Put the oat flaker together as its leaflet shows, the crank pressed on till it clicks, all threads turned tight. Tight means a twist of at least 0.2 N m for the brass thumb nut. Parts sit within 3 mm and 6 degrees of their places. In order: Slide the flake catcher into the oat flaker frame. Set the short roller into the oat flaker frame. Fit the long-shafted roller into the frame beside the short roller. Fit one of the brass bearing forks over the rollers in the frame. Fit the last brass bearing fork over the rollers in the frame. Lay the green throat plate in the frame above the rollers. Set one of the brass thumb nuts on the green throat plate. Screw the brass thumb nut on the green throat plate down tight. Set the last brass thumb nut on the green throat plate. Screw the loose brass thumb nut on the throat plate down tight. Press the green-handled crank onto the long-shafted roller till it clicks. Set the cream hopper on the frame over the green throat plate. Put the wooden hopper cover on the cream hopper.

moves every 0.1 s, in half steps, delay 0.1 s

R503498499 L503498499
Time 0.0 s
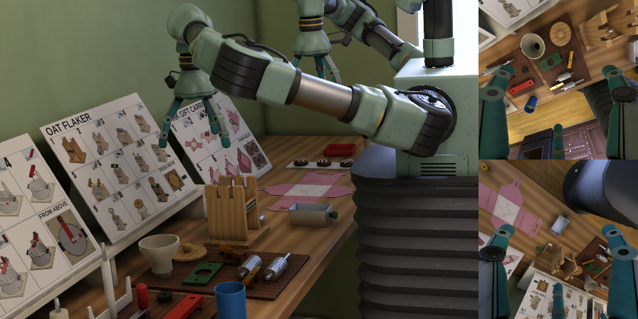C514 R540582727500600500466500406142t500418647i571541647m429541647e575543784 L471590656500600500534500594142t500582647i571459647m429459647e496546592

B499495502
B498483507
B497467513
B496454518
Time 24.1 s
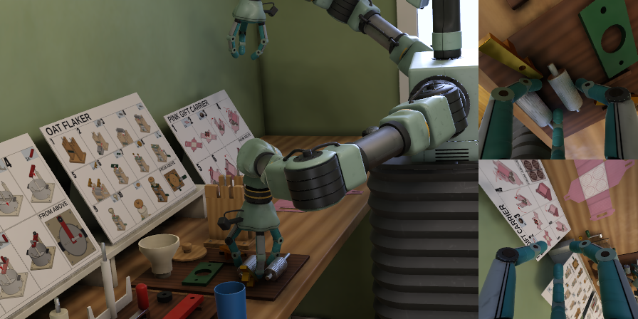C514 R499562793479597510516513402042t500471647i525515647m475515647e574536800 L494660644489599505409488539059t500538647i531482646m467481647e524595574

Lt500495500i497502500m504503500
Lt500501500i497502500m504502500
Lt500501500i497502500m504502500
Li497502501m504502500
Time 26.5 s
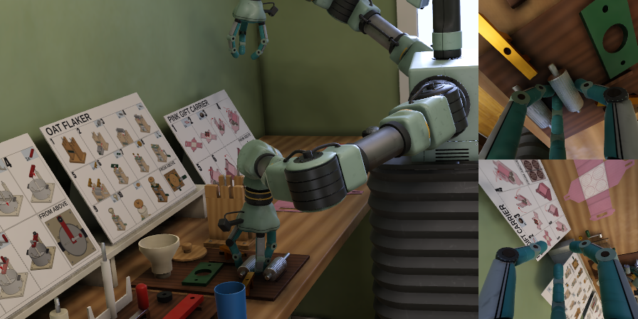C514 R499562793479597510516513402042t500471647i525515647m475515647e574536800 L494661643489599505409488540024t500537647i512493646m493494648e524596574

Lt500483495i484510490m517513487
Lt500483495i488509492m514513489
L503492499i487509491
L503488499
L505476498
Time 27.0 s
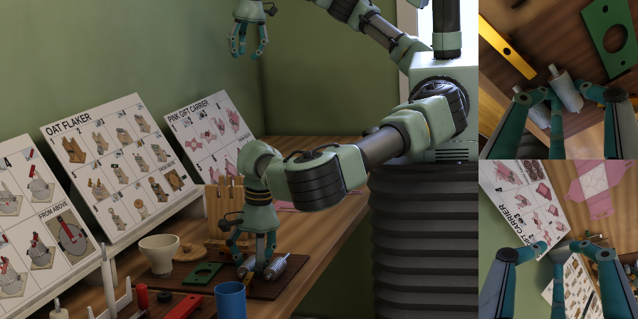C514 R499562793479597510516513402042t500471647i525515647m475515647e574536800 L494661643489599505409488539019t500536646i507494644m496494645e524595574

L507462499
L513450504
L521440517498500499500
L531440537499500497500
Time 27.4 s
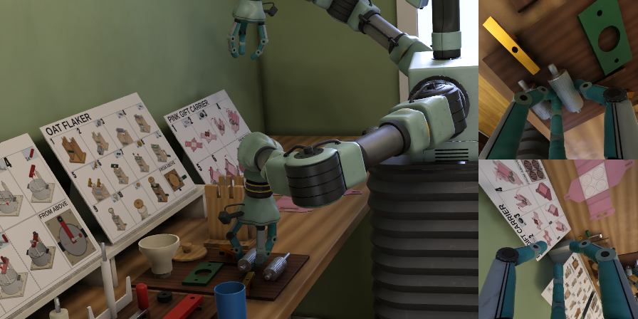C514 R499562793479597510516513402042t500471647i525515647m475515647e574536800 L495654644489599505409488539019t500536646i507494644m496494645e523592574

L544446561498500495500
L555462583496500494500
L564478598496500494500m513513490
L566496606496500494500
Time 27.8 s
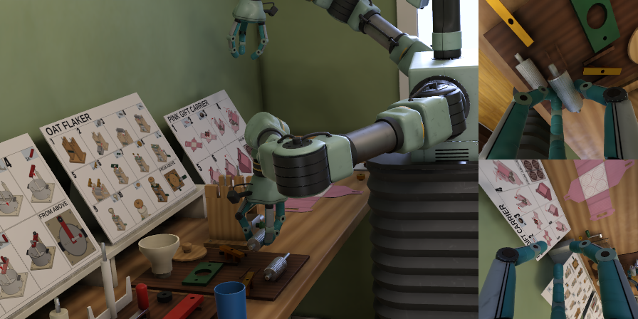C514 R499562793479597510516513402042t500471647i525515647m475515647e574536800 L503648656492600503409491540019t500536646i507494644m496494645e516590584

L567508608498500495500
L566518606498500495500
L564528602498500495500
L556540590498500495500
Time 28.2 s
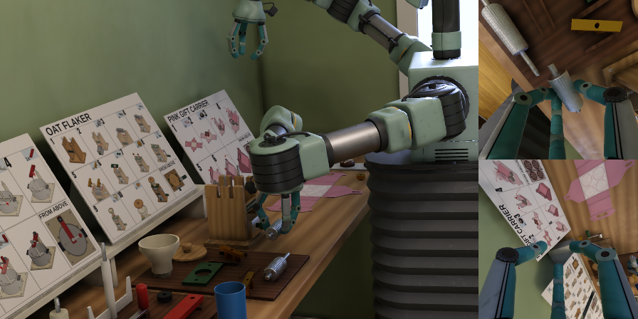C514 R499562793479597510516513402042t500471647i525515647m475515647e574536800 L512650671495600502408495540019t500536646i507494644m496494646e509593598

L545548576498500495500
L533548552m512513490
L519538529
L510522512
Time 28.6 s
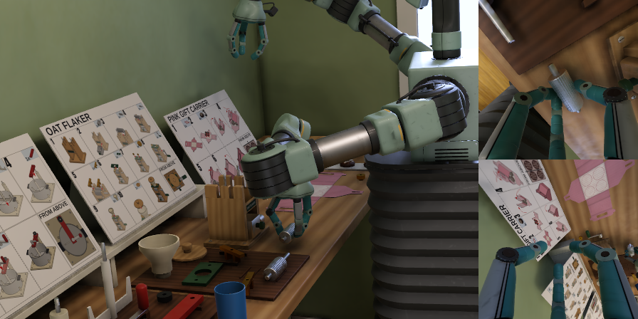C514 R499562793479597510516513402042t500471647i525515647m475515647e574536800 L519658684498600500408498540019t500536646i507495644m496495646e505600614

L505508503
hold
hold
hold
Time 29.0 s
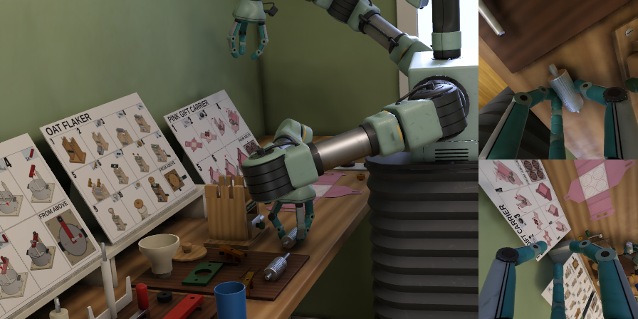C514 R499562793479597510516513402042t500471647i525515647m475515647e574536800 L520661685498600500408498540019t500536646i507495644m496495646e505603616

L501496498
L501500498t500483494m511514490
L501504498
L501508498
L501506498t500484495m516512487
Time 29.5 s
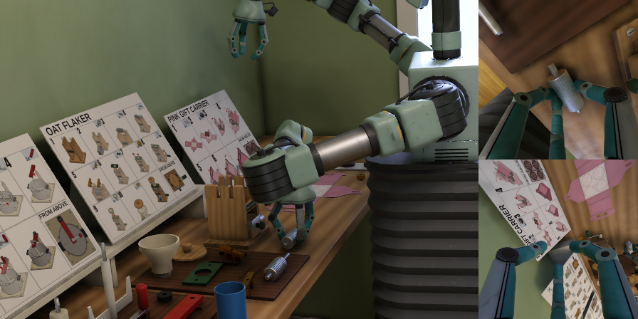C514 R499562793479597510516513402042t500471647i525515647m475515647e574536800 L520662685498600500408498540018t500536646i507495644m496495646e505603616

hold
hold
L503496499
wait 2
Lm515512488
hold
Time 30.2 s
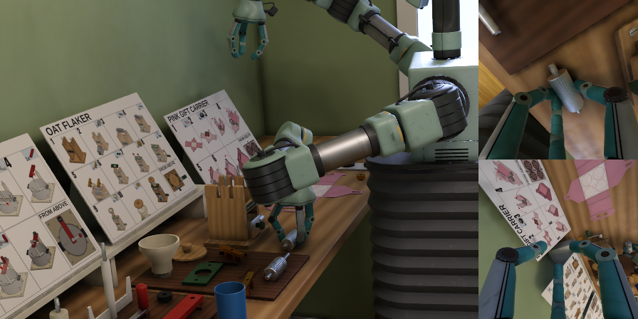C514 R499562793479597510516513402042t500471647i525515647m475515647e574536800 L520662685498600500408498540018t500536646i507495644m496495645e505604616

hold
L501498498t500491498i493504496m508506495
Lt500499500i499500500m501500500
L501492498t500502500i501499500m499499500
L501486498t500503500i502499500m498499500
L503476499t500504499i503499499m497499499
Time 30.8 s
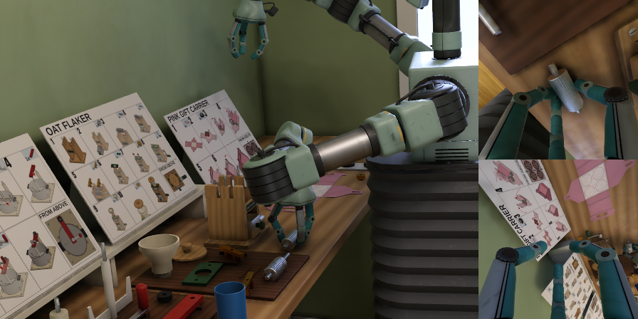C514 R499562793478597510516513402042t500471647i525515647m475515647e574536800 L520662684498600500408498540023t500538647i509493645m495493646e505604616

L504466497t500507500i511494501m489495500
L504460497t500510500i521489502m477489501
L504458497t500506500i520490502m476489501
L503464499t500501500i514493501
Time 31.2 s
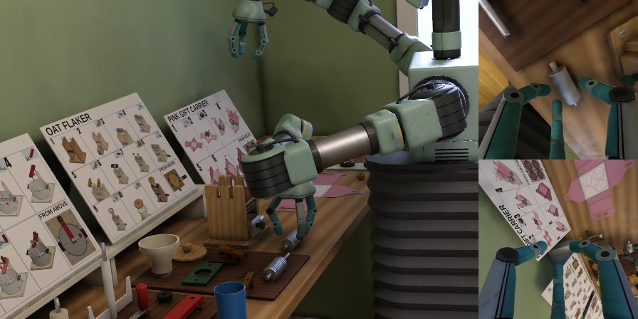C514 R499562793479597510516513402042t500471647i525515647m475515647e574536800 L520656684498600501408498540054t500548646i526485646m477485647e504600616

L503474499t500496500m491496500
L503484499t500494500i503498500
Lt500493500
Lt500494500m499500500
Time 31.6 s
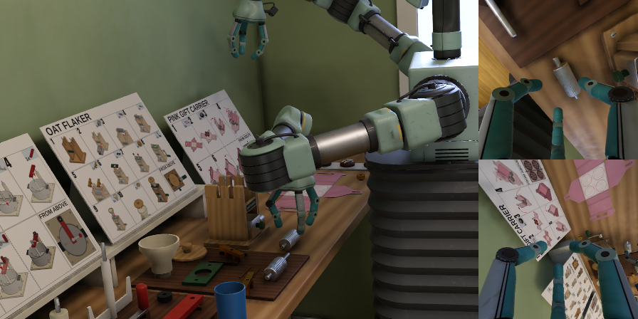C514 R499562793479597510516513402042t500471647i525515647m475515647e574536800 L520653684498600500408498540062t500542646i532481646m468481647e504598617

hold
L501498498
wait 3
L502498496500498500500
hold
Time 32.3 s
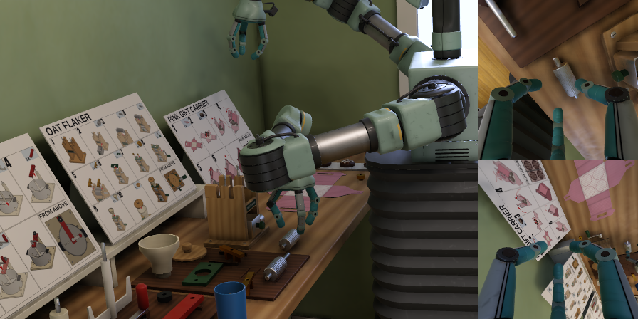C514 R499562793479597510516513402042t500471647i525515647m475515647e574536800 L520653684498600500408498540060t500538646i532481646m468481647e504598616

hold
hold
L501496498
L501494498t500503500i503499500m497498500
L500492500499502497500
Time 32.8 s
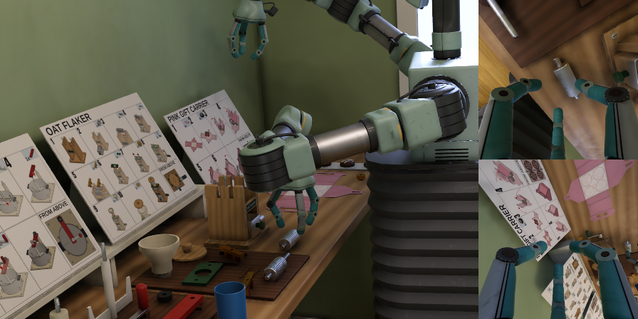C514 R499562793479597510516513402042t500471647i525515647m475515647e574536800 L520653684498600500408498539061t500539646i533481646m467481647e504597616

L500490500t500502500
L500490500499502497500
hold
hold
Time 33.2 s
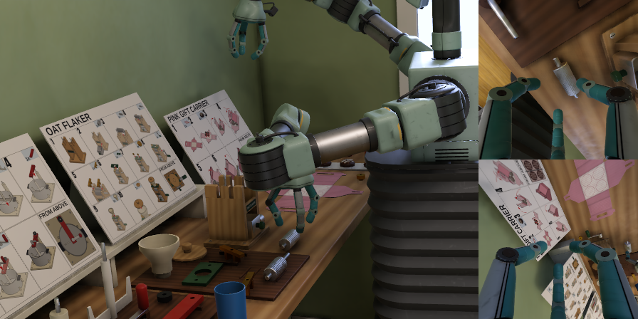C514 R499562793479597510516513402042t500471647i525515647m475515647e574536800 L520652684499600500408499540065t500541646i535480646m465479647e504597616

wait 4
L500504500
L497514501
L496530505500498500500
L493542505i499500500m501501500
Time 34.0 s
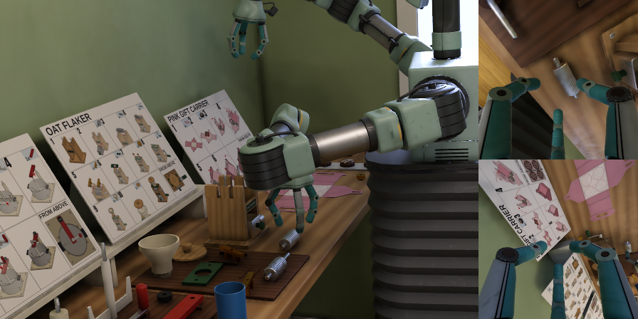C514 R499562793479597510516513402042t500471647i525515647m475515647e574536800 L520652684499600500408500540065t500541646i535480646m465479647e504597617

L494548504t500496499i495503499m505503499
L497544501t500500501i500500501m500501500
L500534500t500500501
L501520498t500497501i498501501m503502501
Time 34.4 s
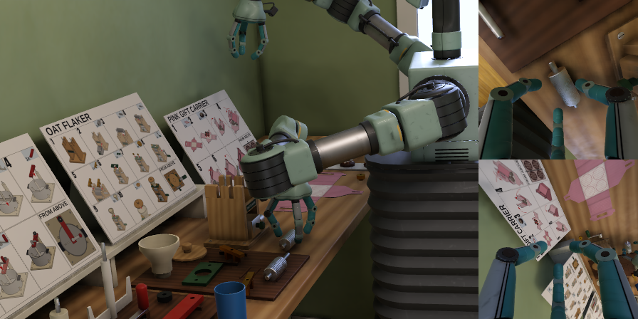C514 R499562793479597510516513402042t500471647i525515647m475515647e574536800 L518661685500600500408500539061t500539647i533481646m467481646e505603617

L503510499t500494500i495503500m504502500
Lt500494500m505502500
Lt500494500i495503500m505503500
Lt500499500i495503500m505503500
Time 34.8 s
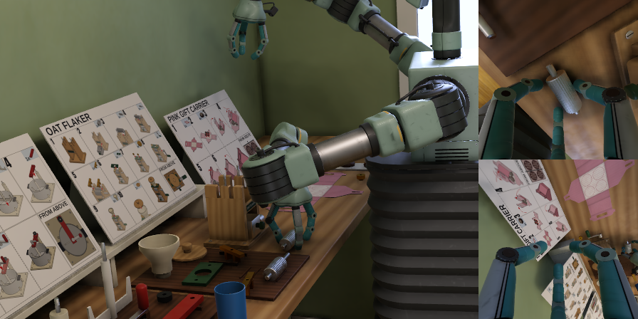C514 R499562793479597510516513402042t500471647i525515647m475515647e574536800 L518663686499600500408500539053t500535647i530483647m470483647e505604617

Li495503500m505503500
Li495503500m505503500
Li495503500m505503500
Li495503500m505503500
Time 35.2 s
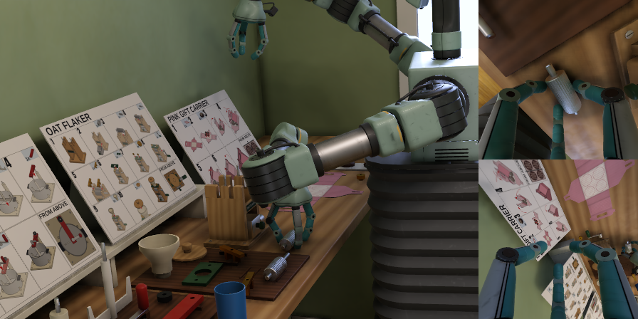C514 R499562793479597510516513402042t500471647i525515647m475515647e574536800 L518663686499600500408500539045t500535647i525486647m475486647e505604617

Li495503500m505503500
Li495503500m505503500
Li495503500m505503500
Li495503500m505503500
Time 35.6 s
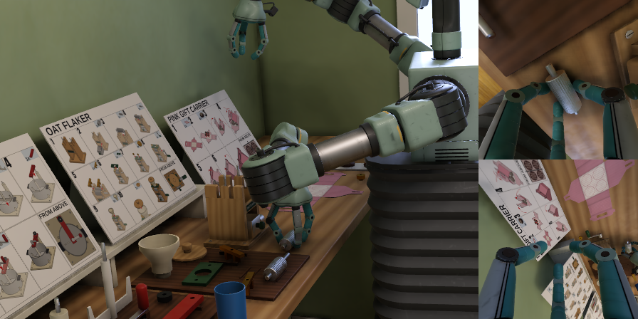C514 R499562793479597510516513402042t500471647i525515647m475515647e574536800 L518663686499600500408500539036t500535647i518489647m481489647e505604617

Li495503499m505503499
Li499501499m506504499
hold
Lm505504499
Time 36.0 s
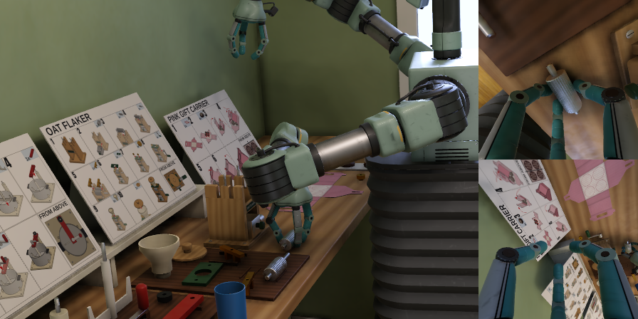C514 R499562793479597510516513402042t500471647i525515647m475515647e574536800 L519663686500600500408500539031t500535647i515491647m486491647e505604617

Lt500499499m505504499
Lm505505499
Lm505505499
Lm505505499
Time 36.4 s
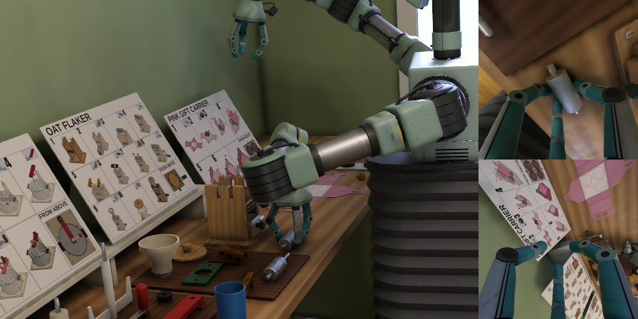C514 R499562793479597510516513402042t500471647i525515647m475515647e574536800 L518663686500600500408500539029t500536647i516491646m489492648e505604617

Lt500499500m506505499
Lm506506499
Lt500496499i496502498m506506496
Lt500489497i489506495m512509491
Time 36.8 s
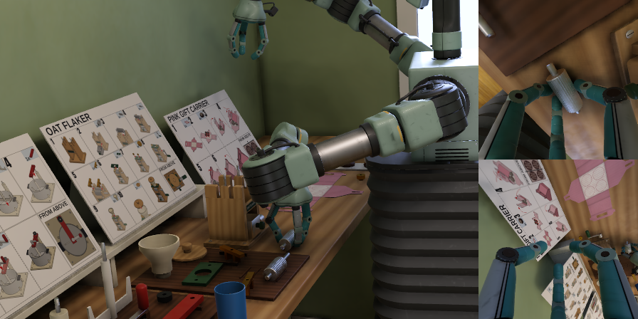C514 R499562793479597510516513402042t500471647i525515647m475515647e574536800 L519663686500600500408500539027t500537647i516491646m493493649e505604617

Lt500483495i483510491m518513486
Lt500482495i485509491m516513487
Lt500482494
Li488508492m513513489
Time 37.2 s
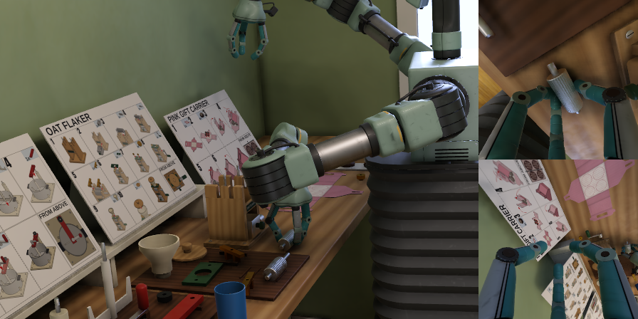C514 R499562793479597510516513402042t500471647i525515647m475515647e574536800 L518663686500600500408500539019t500535647i509494644m497494645e505604617

hold
hold
L504496497
hold
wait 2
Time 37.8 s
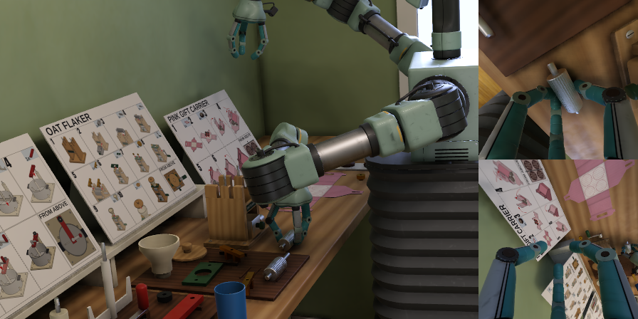C514 R499562793479597510516513402042t500471647i525515647m475515647e574536800 L519663685500600500408500539019t500535647i509494644m497494645e505604617

L501486498m512514489
L500474500
L493448505
L486422511
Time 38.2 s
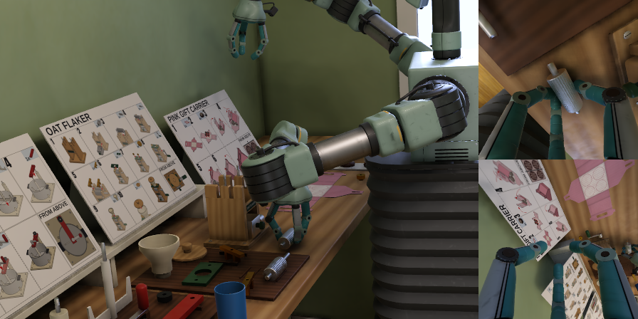C514 R499562793479597510516513402042t500471647i525515647m475515647e574536800 L518660686500600500408500539019t500535647i509494644m497494645e505602617

L473394518
L461378525m511514490
L450372534
L443372539
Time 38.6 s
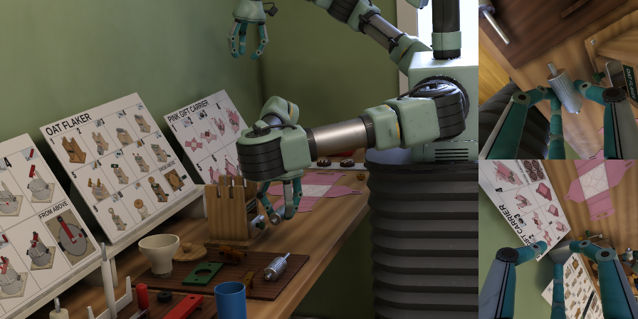C514 R499562793479597510516513402042t500471647i525515647m475515647e574536800 L512642689500600500408500539019t500535647i509494644m497494645e502589621

L440376542
L436378544500502500500
L430386548
L424396552
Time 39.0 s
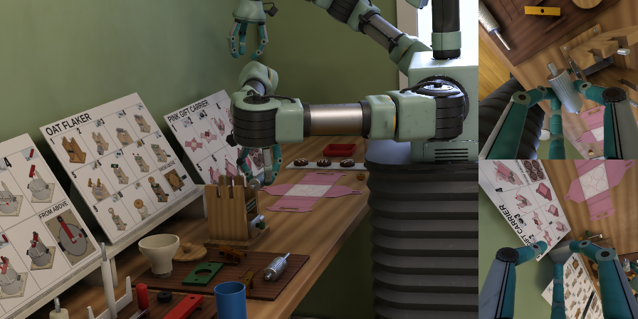C514 R499562793479597510516513402042t500471647i525515647m475515647e574536800 L501623697500600499408500540019t500535647i509494644m497494645e502573628

L418426554m510515490
L419460552
L432508543
L449542531e497534547
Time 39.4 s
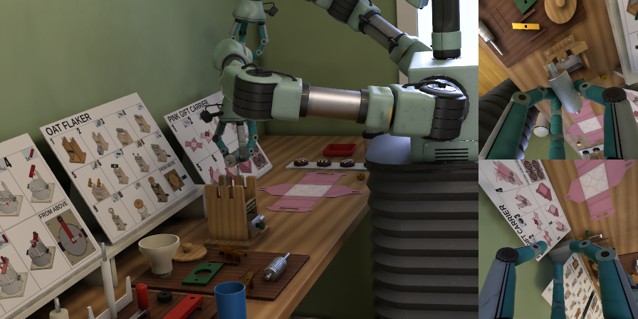C514 R499562793479597510516513402042t500471647i525515647m475515647e574535800 L488615706501600499408501540019t500535647i509494643m497494645e503565638

L472554517
L488544505
L498522499
hold
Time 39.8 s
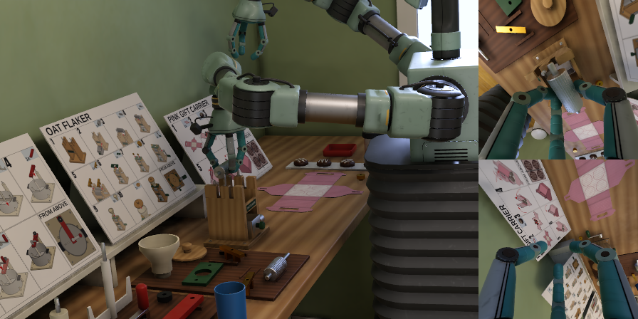C514 R499562793479597509516513402042t500471647i525515647m475515647e574536800 L484623709500600499408501540019t500535647i508494643m497494645e503571641

L504498497t500482494m510515491
hold
hold
hold
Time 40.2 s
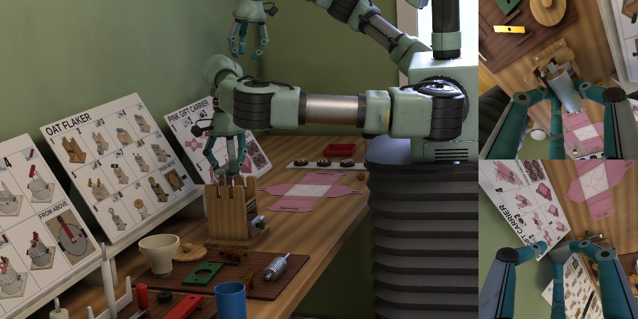C514 R499562793478597509516513402042t500471647i525515647m475515647e575536800 L484623709500600499408500540019t500535647i508494643m497494646e502572641

hold
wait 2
Lm509516491
hold
hold
